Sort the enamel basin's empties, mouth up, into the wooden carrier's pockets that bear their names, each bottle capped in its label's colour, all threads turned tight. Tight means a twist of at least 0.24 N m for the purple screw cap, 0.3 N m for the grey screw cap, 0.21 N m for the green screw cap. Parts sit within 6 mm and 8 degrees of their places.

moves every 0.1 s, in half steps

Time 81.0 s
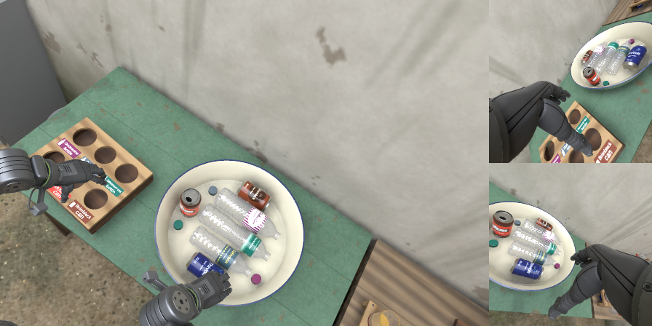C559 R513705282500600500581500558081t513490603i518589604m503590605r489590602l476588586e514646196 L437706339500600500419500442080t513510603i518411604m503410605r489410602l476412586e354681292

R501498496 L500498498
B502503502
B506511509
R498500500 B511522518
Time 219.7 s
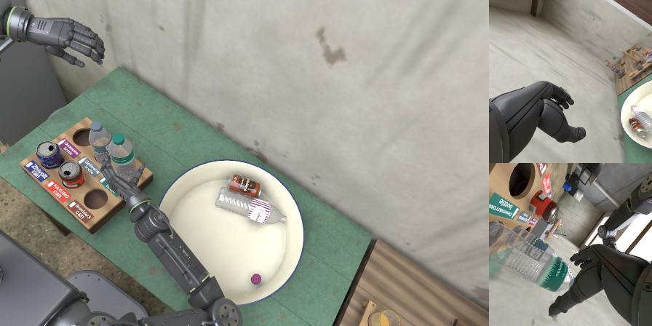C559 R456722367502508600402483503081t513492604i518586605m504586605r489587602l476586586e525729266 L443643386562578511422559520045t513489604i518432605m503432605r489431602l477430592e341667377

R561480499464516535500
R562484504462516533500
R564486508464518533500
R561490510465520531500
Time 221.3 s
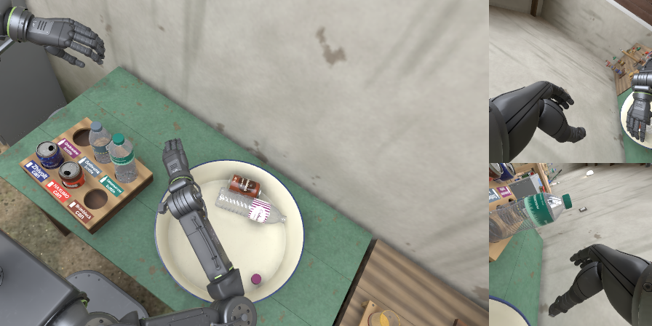C559 R492721375518578561446456572081t513492604i518586605m504586605r489587602l476586586e531717268 L443643386561578511422559520045t513489604i518432605m503432605r489431602l477430592e341667377

R548502518472536526500
R546502517474538526500
R546504517476538525500
R544504519476538525500
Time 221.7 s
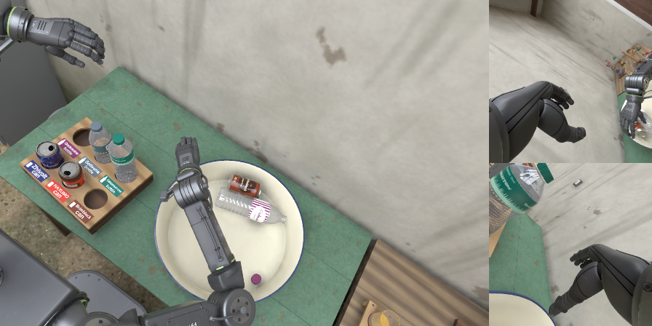C559 R499722377517587545468461586081t513492604i518586605m504586605r489587602l476586586e530716273 L443643386561578511422559520045t513489604i518432605m503432605r489431602l477430592e341667377

R544506519478540525500
R542506519478540527500
R542506517480540527500
R542506517481540527500
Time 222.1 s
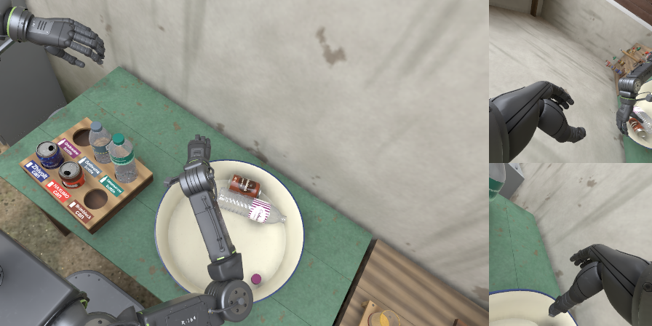C559 R505724380512594532492469595081t513492604i518586605m504586605r489587602l476586586e529715278 L443643386561578511422559520045t513489604i518432605m503432605r489431602l477430592e341667377

R542506515484540526500
R544506517484542526500
R548508518486542526500
R553510521486538524500e496478526
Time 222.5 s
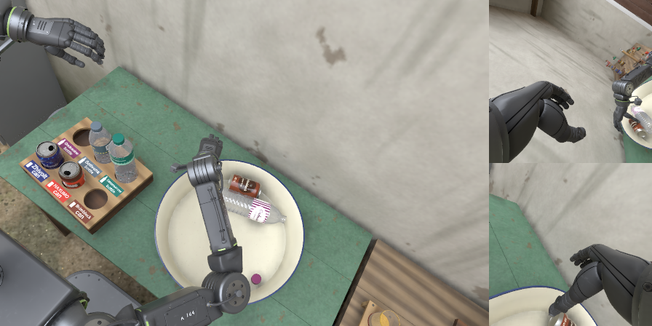C559 R512725382504598522516478596081t513492604i518586605m504586605r489587602l476586586e527715282 L443643386561578511422559520045t513489604i518432605m503432605r489431602l477430592e341667377

R561512524491532521500e501474518
R555510521494522513500
R539506512
R521502505
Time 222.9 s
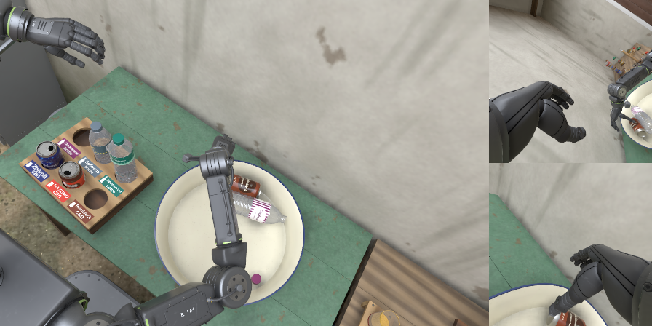C559 R519727386499598518529483594081t513492604i518586605m504586605r489587602l476586586e527711285 L443643386561578511422559520045t513489604i518432605m503432605r489431602l477430592e340667377

hold
hold
hold
hold
B500497500
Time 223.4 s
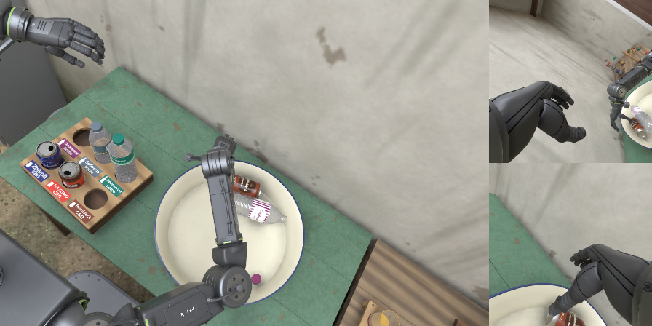C559 R520727386499598518529483594081t513492604i518586605m504586605r489587602l476586586e527711285 L443643386561578511422559520045t513489604i518432605m503432605r489431602l477430592e340667377

B500487500
B500472500
L509498491502500502500 B500457499
R510500489502500502500 L514496486 B500446499
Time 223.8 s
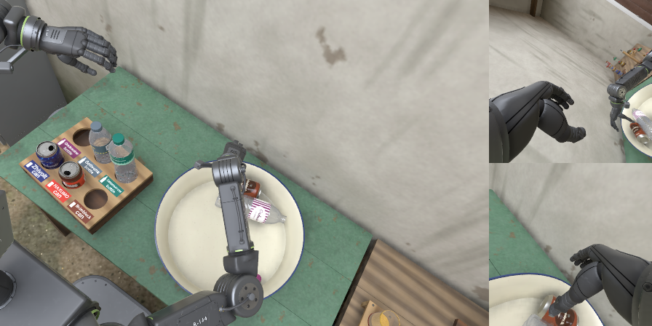C559 R530727379499598518529483594081t513492604i518586605m504586605r489587602l476586586e535711279 L453643379561578511422559520045t513489604i518432605m503432605r489431602l477430592e349667371

B501439499
B501436499
L494500501 B501437499
R496498501 B500442499
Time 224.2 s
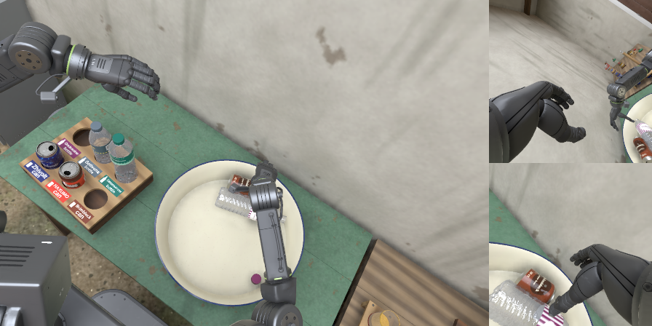C559 R553727364498598518530483594081t513492604i518586605m504586605r489587602l476586586e557711265 L475643365561579511421558521045t513489604i518432605m503432605r489431602l477430592e371667358

B500450499
B500462499
B500476500
hold
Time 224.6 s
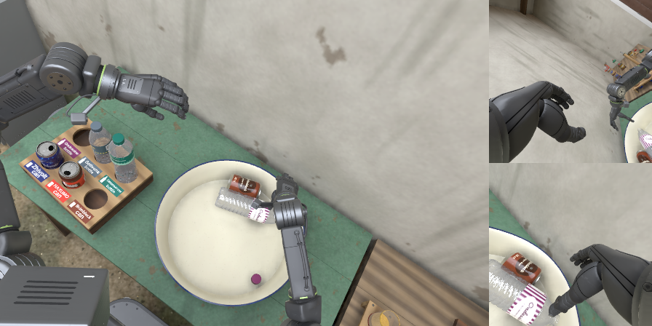C559 R565727356498598519530483594081t513492604i518586605m504586605r489587602l476586586e570711256 L488643356561579511421558521045t513489604i518432605m503432605r489431602l477430592e384667349

hold
hold
hold
hold
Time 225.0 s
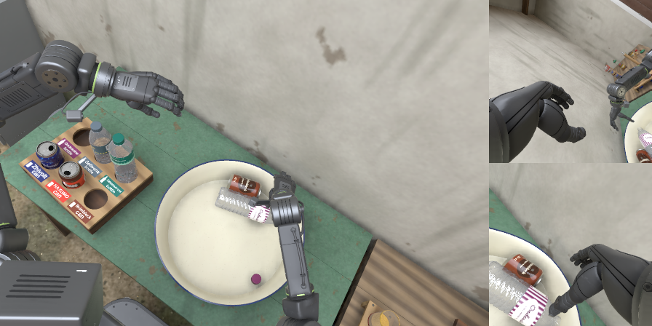C559 R563727357499598518530483594081t513492604i518586605m504586605r489587602l476586586e570711256 L486643357561578511421558521045t513489604i518432605m503432605r489431602l477430592e384667348

hold
hold
hold
R491504491m500501500
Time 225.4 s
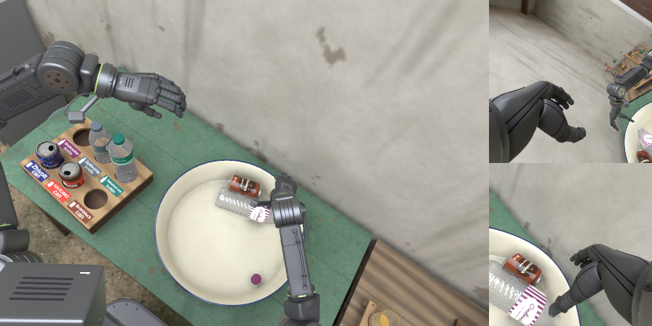C559 R564727357498598518530483594081t513492604i518586605m504586605r489587602l476586586e571711256 L487643357561578511421558521045t513489604i518432605m503432605r489431602l477430592e385667348

R489516482t500498500i500502500m500503500r500502500l500501500
R486550473496502497500
R486582473495502495500
R489608478500502498500
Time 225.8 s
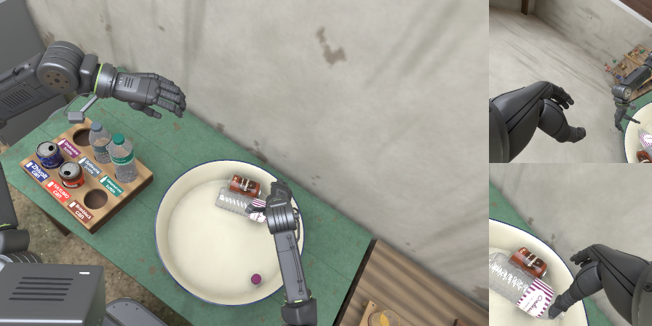C559 R562734353500599517530484594081t513490603i518586605m504589606r489589602l476587586e571714253 L487643357561578511421558521045t513489604i518432605m503432605r489431602l477430592e385667348

R494616487508498503500
R499604496511496506500
R502586502511496506500
R502556502
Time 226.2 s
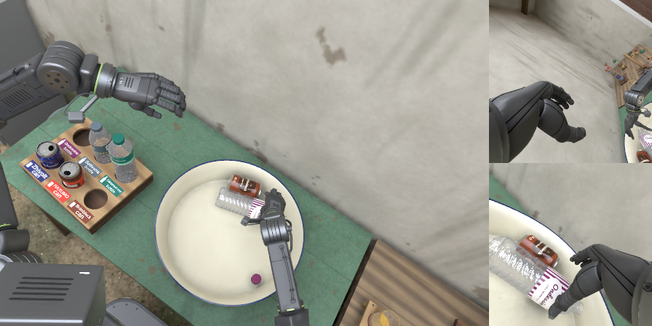C559 R562750353497598521529480594081t513490603i518586605m504589606r489589602l476587586e569722248 L487643357561579511421558521045t513489604i518432605m503432605r489431602l477430592e385667348

hold
R500512500
hold
hold
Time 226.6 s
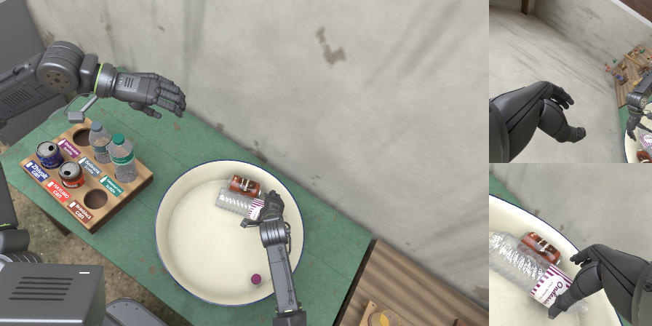C559 R562753354497597522529479593081t513490603i518586605m504589606r489589602l476587586e568724248 L487643357561578511421558521045t513489604i518432605m503432605r489431602l477430592e385667348

hold
R501524504
R503548509500498500500
R504570513
R506574513
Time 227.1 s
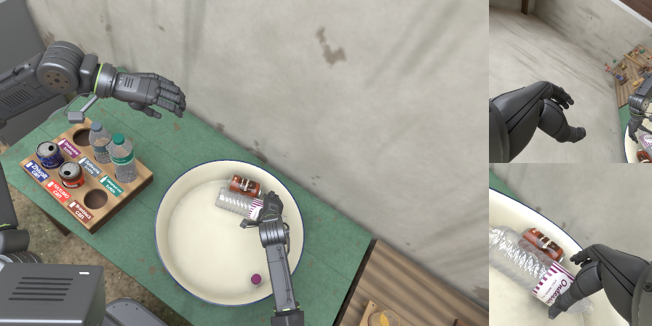C559 R562758355496597522529480594081t513490603i518586605m504589606r489589602l476587586e566726248 L487643357561578511421558521045t513489604i518432605m503432605r489431602l477430592e385667348

R504568511e484516512
R503556509
R503538505
R502524502
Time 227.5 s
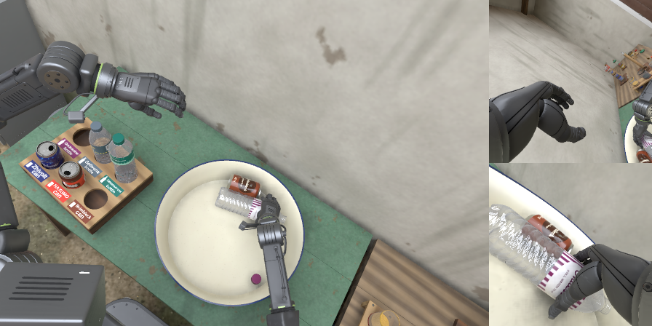C559 R563768357497597522528480594081t513490603i518586605m504589606r489589602l476587586e564729250 L487643357561578511421558521045t513489604i518432605m503432605r489431602l477430592e385667348

R500512500
hold
Ri500502499
Rt500502501i500501500m500498500r500497500l500498501
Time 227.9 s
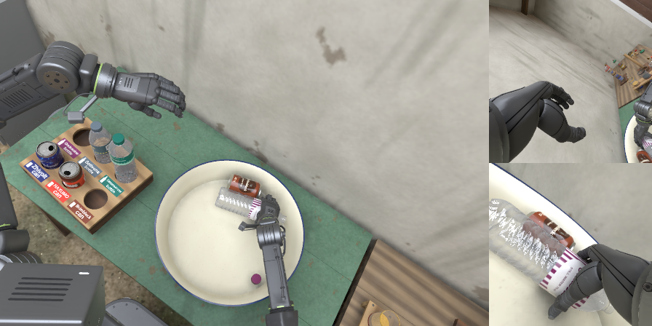C559 R563769357497597522528479594081t513490603i518587605m504589606r489589602l476587586e564729250 L486643357561578511421558521045t513489604i518432605m503432605r489431602l477430592e385667348

Rm500496500r500495500l500496502
Rm500496500r500495500l500497501
Rm500496500r500495500
Rm500496500r500495500
